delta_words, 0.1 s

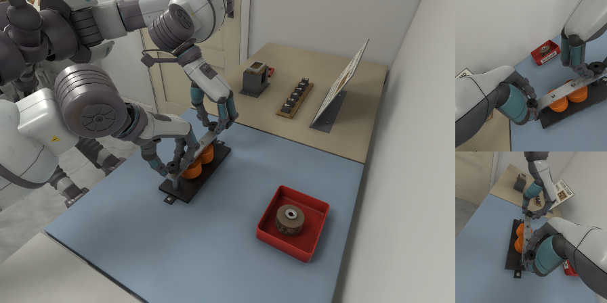R -127 424 422, -1 100 0, 75 1 67, 23, tips 21 37 153, 34 80 154, 9 80 154. L -39 426 581, 0 100 2, -88 -1 47, 22, tips 22 -36 153, 34 -80 154, 9 -79 154. Base. Camera 1373, 0 67 74, 100 0 0

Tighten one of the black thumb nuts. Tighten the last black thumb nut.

R right 0 cw 21 tipright 1 close 15t502516495i499491498m500494498 L right 1 up 1 tipnear 1 cw 21 close 15t501483496i498509498m499508498 B500500500
